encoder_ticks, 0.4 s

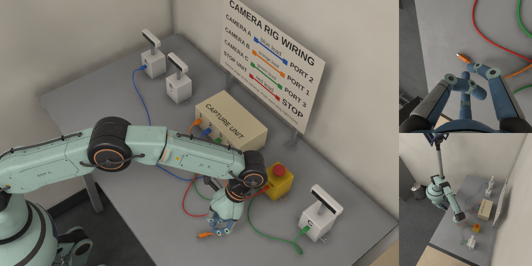R joints 37 52 51 -3 91 -15, 415 -376 900, -39 9 -92, 85 -35 -40, 18, tips 0 28 102, 10 6 147, -10 6 147. Torso joints 218. Base. Camera 54 -809 2010, 37 51 -77, 81 -59 0
2470,2636,2627,2009,3084,1874,18,0,28,102,10,6,147,-10,6,147,218,0,0,2048

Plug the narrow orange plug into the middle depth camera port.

2464,2614,2693,1998,3035,1852,18,0,28,101,10,6,146,-11,7,147,218,0,0,2048
